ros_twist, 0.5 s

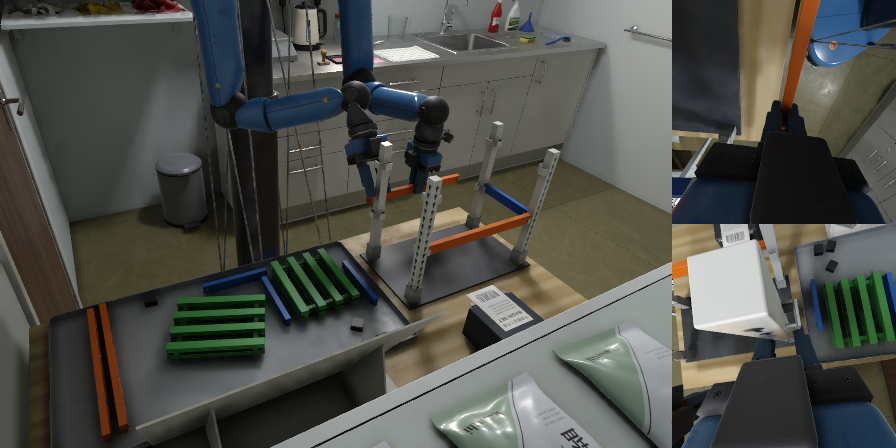R 480 -75 196, 59 -18 -79, -29 -96 0, 30. L 443 139 111, -8 2 -100, -96 28 8, 12. Base. Camera 1064 -825 730, -57 60 -56, 70 71 5

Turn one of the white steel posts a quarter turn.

right_twist: {linear: {x: 0.001, y: 0.000, z: 0.011}, angular: {x: 0.00, y: 0.00, z: 0.00}}
right_gripper: {position: 0.000}
left_twist: {linear: {x: 0.000, y: 0.000, z: 0.000}, angular: {x: 0.00, y: 0.00, z: 0.00}}
left_gripper: {position: 0.000}
cmd_vel: {linear: {x: 0.000, y: 0.000}, angular: {z: 0.000}}
